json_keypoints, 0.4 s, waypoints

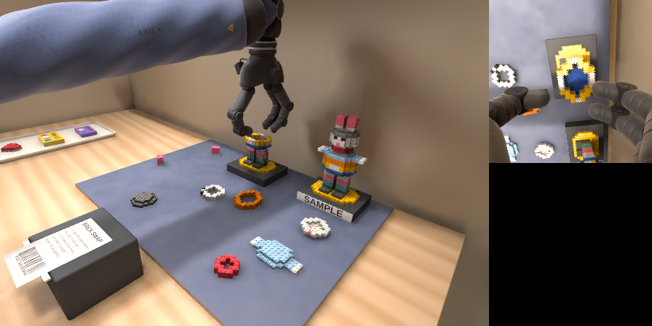R 927 -227 129, 2 1 -100, 99 -16 2, 49, tips 0 -37 159, 15 35 161, -15 35 161. Base. Camera 417 -638 356, 67 60 -43, 68 -74 2
{"arm": {"points": [923.9, -227.8, 249.3, 892.7, -221.0, 128.6, 960.5, -232.3, 130.0], "thumb": [0.0, -36.7, 158.8], "index": [15.2, 34.5, 160.6], "middle": [-15.2, 34.6, 161.0]}, "base": [0.0, 0.0, 0.000]}

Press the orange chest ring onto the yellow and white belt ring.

{"arm": {"points": [883.1, -257.1, 240.6, 856.9, -234.9, 120.4, 911.6, -277.8, 120.7], "thumb": [0.0, -36.8, 160.0], "index": [15.2, 35.0, 161.0], "middle": [-15.2, 35.0, 161.4]}}
